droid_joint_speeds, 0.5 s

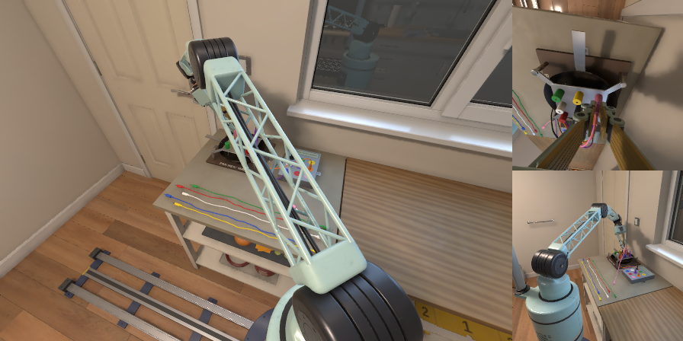R joints 7 69 45 -24 93 141, 937 -253 930, -46 -35 -82, 60 -80 1, 12. Torso joints 128. Base. Camera 48 166 1560, 60 -38 -71, -54 -84 0

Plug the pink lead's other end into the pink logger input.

[-0.01, -0.02, -0.04, 0.00, 0.06, -0.02, 0.88, 0.000, 0.000, 0.000, 0.000]
